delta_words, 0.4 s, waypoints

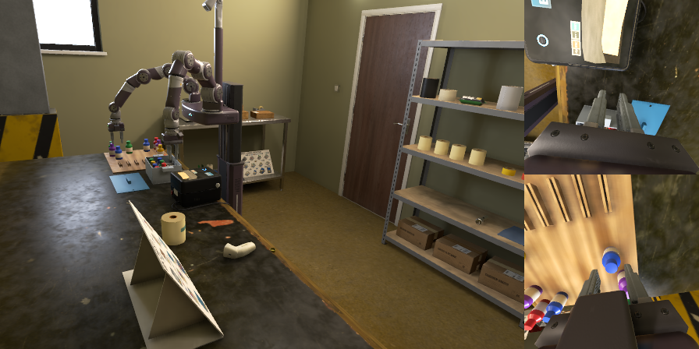R -923 613 2249, 0 100 -1, -88 0 -48, 46. L -433 541 1731, 0 100 0, -88 0 -48, 22. Base. Camera 1622, 2 33 94, 100 -5 0

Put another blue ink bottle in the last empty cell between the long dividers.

R down 37 away 1 tipaway 0 close 4 L right 0 B500500500
